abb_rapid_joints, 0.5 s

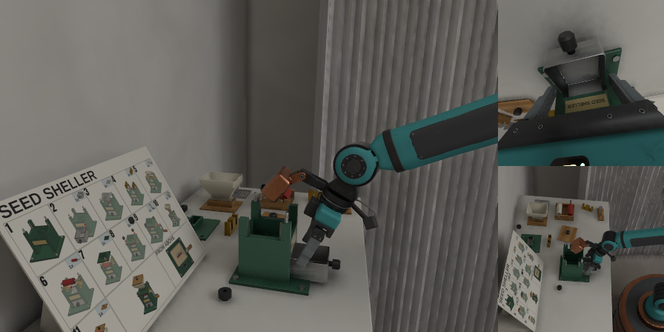R joints 25 -17 132 5 40 -12, 504 -196 61, 41 -13 -90, 29 96 0, 100. Camera 659 550 446, -4 -97 -25, -100 4 1
MoveAbsJ [25.5,-16.8,131.6,5.5,40.2,-11.8], vmax, fine, tool0;
g_MoveTo 99.7;

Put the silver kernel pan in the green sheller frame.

MoveAbsJ [28.6,-28.9,136.2,10.0,40.8,-17.6], vmax, fine, tool0;
g_MoveTo 44.1;
